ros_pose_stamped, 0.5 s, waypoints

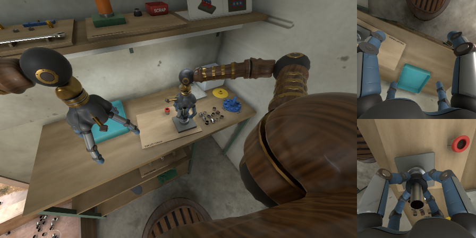R 593 -336 113, 0 0 -100, 51 -86 0, 51, tips 0 -35 177, 35 0 178, 0 35 178, -35 0 177. L 483 79 327, 2 -6 -100, -91 42 -4, 195, tips 0 110 179, 110 0 179, 0 -110 179, -110 0 179. Camera 105 -37 758, 56 -29 -77, -46 -89 0
right_pose: {position: {x: 0.5934, y: -0.3363, z: 0.1132}, orientation: {x: -0.964, y: -0.265, z: -0.001, w: 0.002}}
right_gripper: {position: 0.0509}
right_thumb: {thumb_x: 0.0000, thumb_y: -0.0350, thumb_z: 0.1774}
right_index: {index_x: 0.0355, index_y: 0.0004, index_z: 0.1782}
right_middle: {middle_x: 0.0001, middle_y: 0.0355, middle_z: 0.1780}
right_ring: {ring_x: -0.0350, ring_y: 0.0003, ring_z: 0.1774}
left_pose: {position: {x: 0.4830, y: 0.0790, z: 0.3271}, orientation: {x: 0.537, y: -0.843, z: 0.030, w: 0.007}}
left_gripper: {position: 0.1954}
left_thumb: {thumb_x: 0.0000, thumb_y: 0.1098, thumb_z: 0.1788}
left_index: {index_x: 0.1099, index_y: 0.0000, index_z: 0.1788}
left_middle: {middle_x: 0.0000, middle_y: -0.1099, middle_z: 0.1788}
left_ring: {ring_x: -0.1099, ring_y: 0.0000, ring_z: 0.1788}

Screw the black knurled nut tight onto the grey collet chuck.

right_pose: {position: {x: 0.5933, y: -0.3365, z: 0.1140}, orientation: {x: -0.980, y: 0.197, z: -0.001, w: 0.001}}
right_gripper: {position: 0.0362}
right_thumb: {thumb_x: 0.0000, thumb_y: -0.0099, thumb_z: 0.1636}
right_index: {index_x: -0.0060, index_y: 0.0003, index_z: 0.1537}
right_middle: {middle_x: 0.0001, middle_y: -0.0050, middle_z: 0.1535}
right_ring: {ring_x: 0.0024, ring_y: 0.0002, ring_z: 0.1550}
left_pose: {position: {x: 0.4828, y: 0.0792, z: 0.3271}, orientation: {x: 0.537, y: -0.843, z: 0.031, w: 0.007}}
